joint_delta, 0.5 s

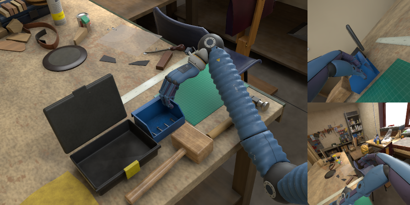R joints 70 26 -39 138 23 -116 121, 615 -51 481, 62 59 -52, 71 -71 3, 116, tips 15 -27 139, 23 111 142, 6 111 142, -11 112 137. L joints 37 -6 -16 88 -64 -115 66, 776 221 52, 0 38 -93, -12 -92 -38, 3, tips 15 -35 145, 22 -54 141, 6 -52 141, -10 -56 137. Torso joints 288. Camera 143 737 799, 61 -42 -67, -64 -76 -9

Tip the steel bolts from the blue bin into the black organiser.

R500500500500500500500500i500500500m500500500r500500500 L508492508511483498475497t503464491i498521492m499514495r500509498
